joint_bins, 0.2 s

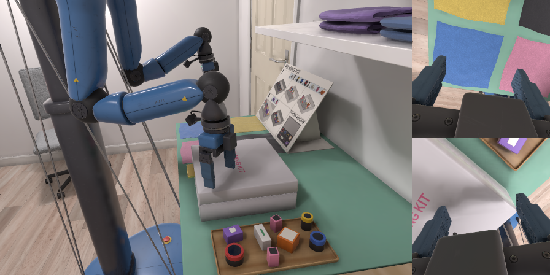R joints 17 -19 122 -1 -101 23, 311 -290 137, 3 -2 -100, -65 -76 0, 94. L joints 15 -9 126 2 -111 -15, 371 290 203, 10 0 -99, 0 -100 0, 94. Torso joints 795. Base. Camera 228 -870 517, 8 90 -43, 99 -12 -6

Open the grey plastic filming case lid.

106 119 134 127 134 123 254 128 128 128 128 128 128 255 128 128 128 128
